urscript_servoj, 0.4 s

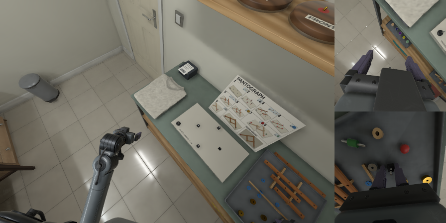R joints 45 95 -119 98 -16 -4 44, 105 -594 26, 0 0 -100, -70 72 0, 26. L joints -27 -1 3 133 -3 -78 0, 369 261 163, 47 2 -88, 1 -100 -2, 94. Torso joints 573. Base. Camera 220 14 864, 42 10 -90, 23 -97 0
servoj([0.7862, 1.6578, -2.0841, 1.7103, -0.2738, -0.0738, 0.7761]) # right
rq_move(185) # right
servoj([-0.4669, -0.0234, 0.0546, 2.3150, -0.0562, -1.3577, 0.0010]) # left
rq_move(0) # left
set_torso([0.573])
set_base([0.000, 0.000, 0.0000])

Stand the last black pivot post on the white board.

servoj([0.7828, 1.6517, -2.0873, 1.7051, -0.2668, -0.0743, 0.7788]) # right
rq_move(209) # right
servoj([-0.4668, -0.0246, 0.0552, 2.3149, -0.0568, -1.3574, 0.0003]) # left
set_base([0.000, 0.000, -0.0003])
